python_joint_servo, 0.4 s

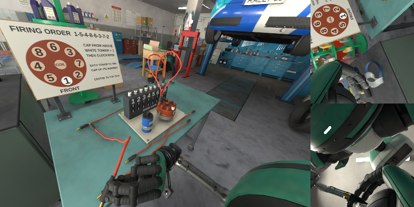R joints -4 35 -11 130 -27 74 35, 273 -41 988, 21 96 20, -73 2 68, 8, tips 15 34 124, 24 56 125, 5 57 126, -10 43 56, -22 42 51. L joints 102 76 -46 122 72 -99 -26, 470 369 1144, 35 68 -64, -75 61 25, 24, tips 15 -27 124, 24 -66 125, 7 -66 125, -10 -40 66, -21 -39 60. Torso joints 173. Base. Head -30 22. Camera 177 -46 1237, 70 -46 -54, -49 -87 11
right.servo_j([-0.071, 0.618, -0.193, 2.277, -0.470, 1.295, 0.617])
right.gripper.move(0.008)
right.move_thumb(0.015, 0.034, 0.124)
right.move_index(0.024, 0.056, 0.125)
right.move_middle(0.005, 0.057, 0.126)
right.move_ring(-0.010, 0.043, 0.056)
right.move_little(-0.022, 0.042, 0.051)
left.servo_j([1.775, 1.334, -0.797, 2.132, 1.253, -1.731, -0.451])
left.gripper.move(0.024)
left.move_thumb(0.015, -0.027, 0.124)
left.move_index(0.024, -0.066, 0.125)
left.move_middle(0.007, -0.066, 0.125)
left.move_ring(-0.010, -0.040, 0.066)
left.move_little(-0.021, -0.039, 0.060)
torso.move(0.173)
base.move(0.000, 0.000, 0.000)
head.move(-0.521, 0.384)

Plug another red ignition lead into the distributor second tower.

right.servo_j([-0.132, 0.770, 0.233, 2.153, -0.379, 1.400, 0.604])
right.gripper.move(0.000)
right.move_thumb(0.017, 0.058, 0.115)
right.move_index(0.021, 0.045, 0.120)
right.move_middle(0.005, 0.045, 0.119)
right.move_ring(-0.010, 0.043, 0.055)
left.servo_j([1.776, 1.333, -0.797, 2.131, 1.253, -1.732, -0.451])
head.move(-0.518, 0.384)
